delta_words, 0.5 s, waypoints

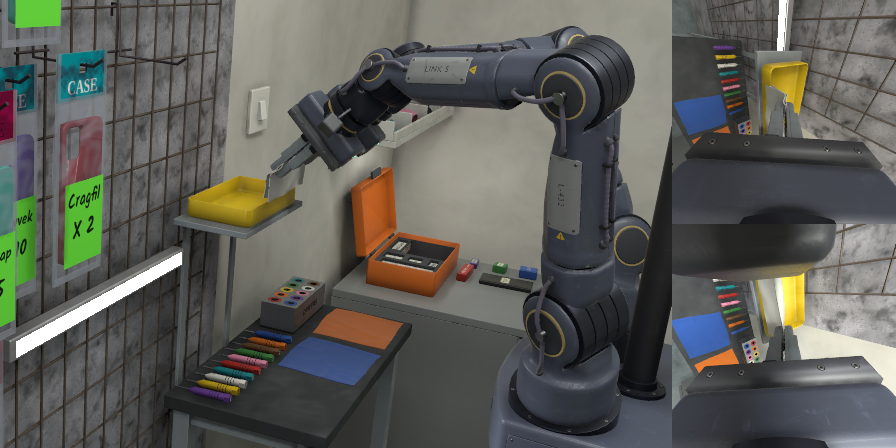R -15 316 1474, -68 71 18, -67 -71 24, 2. L -51 317 1370, -64 71 29, -67 -70 24, 2. Base. Camera 713, 3 28 96, 99 -10 0

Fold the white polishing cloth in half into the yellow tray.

R left 44 up 4 away 16 tipaway 0 open 1 L left 45 up 4 away 16 tipaway 0 open 1 B500500500
